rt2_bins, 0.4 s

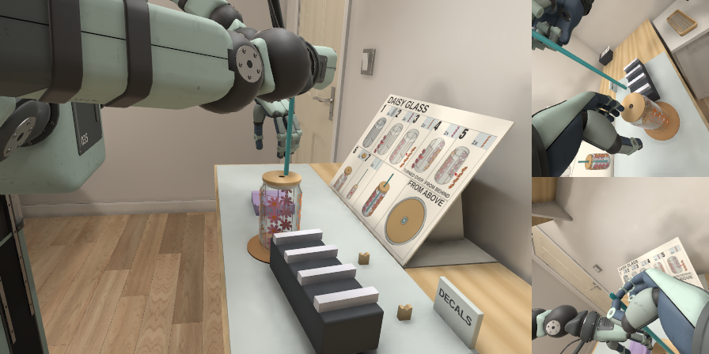R 475 -132 353, -17 98 2, 98 18 -9, 0, tips 15 30 90, 16 44 92, 5 38 53, -8 36 47. L 457 -52 192, 0 0 -100, -50 87 0, 53, tips 13 -7 105, 18 -73 105, 3 -73 105, -11 -71 102. Base. Camera 342 -687 356, 16 93 -32, 99 -16 3

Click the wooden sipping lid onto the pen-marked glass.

0 129 157 127 132 128 127 255 128 128 128 128 128 128 128 128 128 128 128 128 116 173 131 128 128 128 96 128 128 128 128 128 128 128 128 128 128 128 128 128 128 128
